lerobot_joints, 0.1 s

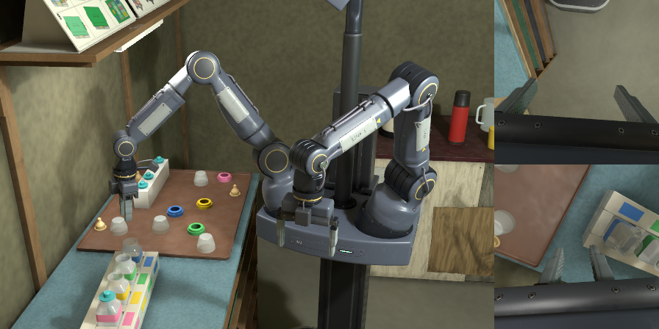R joints 57 18 2 95 -14 46 -7, 299 -584 167, 7 -5 -100, 65 76 0, 36. L joints -36 34 -6 88 -15 69 38, 445 15 279, 0 0 -100, 0 100 0, 110. Torso joints 563. Base. Camera 1516 304 988, -84 -34 -41, -37 93 -1
{"right_j1.pos": 57.1, "right_j2.pos": 18.0, "right_j3.pos": 2.3, "right_j4.pos": 95.2, "right_j5.pos": -14.4, "right_j6.pos": 46.4, "right_j7.pos": -7.0, "right_grip.pos": 33, "left_j1.pos": -35.8, "left_j2.pos": 34.0, "left_j3.pos": -5.7, "left_j4.pos": 88.4, "left_j5.pos": -15.0, "left_j6.pos": 69.0, "left_j7.pos": 37.6, "left_grip.pos": 100, "t1.pos": 563.3, "forward.pos": 0.0, "left.pos": 0.0, "turn_left.pos": 0.0}

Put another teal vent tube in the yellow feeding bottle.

{"right_j1.pos": 64.5, "right_j2.pos": 16.9, "right_j3.pos": 1.5, "right_j4.pos": 95.2, "right_j5.pos": -10.4, "right_j6.pos": 46.8, "right_j7.pos": -17.4, "right_grip.pos": 33, "left_j1.pos": -35.8, "left_j2.pos": 34.0, "left_j3.pos": -5.7, "left_j4.pos": 88.4, "left_j5.pos": -15.0, "left_j6.pos": 69.0, "left_j7.pos": 37.6, "left_grip.pos": 100, "t1.pos": 563.3, "forward.pos": 0.0, "left.pos": 0.0, "turn_left.pos": 0.0}
